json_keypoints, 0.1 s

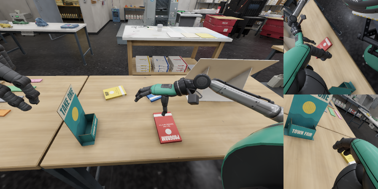R 402 -203 137, 9 32 -94, 66 68 30, 96, tips 15 -17 119, 21 112 120, 4 114 121, -12 114 117, -28 111 97. L 352 154 343, 4 4 -100, 37 93 5, 96, tips 16 13 123, 23 -102 125, 6 -106 125, -10 -40 66, -22 -39 60. Base. Camera 115 -34 493, 69 -31 -65, -38 -92 3
{"right": {"points": [390.2, -240.7, 250.5, 363.0, -242.3, 120.0, 440.1, -162.8, 154.6], "thumb": [14.6, -17.3, 119.5], "index": [21.0, 112.5, 119.7], "middle": [4.1, 113.5, 121.5], "ring": [-12.3, 114.1, 117.4], "little": [-27.9, 111.1, 97.5]}, "left": {"points": [347.3, 149.8, 462.7, 373.0, 208.2, 345.7, 330.4, 100.4, 340.1], "thumb": [15.5, 12.5, 122.7], "index": [23.1, -102.2, 125.4], "middle": [6.2, -106.1, 124.8], "ring": [-9.8, -40.2, 65.9], "little": [-21.6, -39.1, 59.7]}, "base": [0.0, 0.0, 0.000]}

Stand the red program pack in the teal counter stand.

{"right": {"points": [376.6, -233.8, 241.9, 350.6, -251.3, 112.4, 415.8, -159.0, 138.8], "thumb": [14.7, -18.8, 119.0], "index": [21.0, 112.9, 120.6], "middle": [4.1, 114.1, 121.6], "ring": [-12.3, 113.9, 117.1], "little": [-27.7, 111.0, 97.1]}, "left": {"points": [347.6, 150.0, 462.5, 373.3, 208.3, 345.4, 330.7, 100.8, 339.8], "thumb": [15.5, 12.6, 122.7], "index": [23.3, -105.5, 123.9], "middle": [6.2, -106.3, 124.7], "ring": [-9.8, -40.2, 65.7], "little": [-21.4, -39.1, 59.7]}, "base": [-0.2, -0.1, 0.000]}
